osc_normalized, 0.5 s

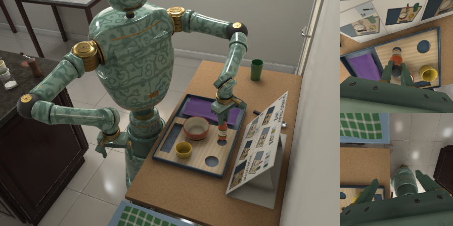R 375 -330 168, 0 -1 -100, -70 -71 0, 100. L 502 134 161, 0 1 -100, 3 -100 -1, 21. Base. Camera 1173 -567 1111, -62 39 -68, 59 80 -8

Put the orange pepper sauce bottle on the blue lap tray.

[0.000, 0.000, 0.000, 0.000, 0.000, 0.000, -0.83, 0.012, -0.007, -0.122, 0.000, 0.000, 0.000, 0.73, 0.000, 0.000, 0.000]
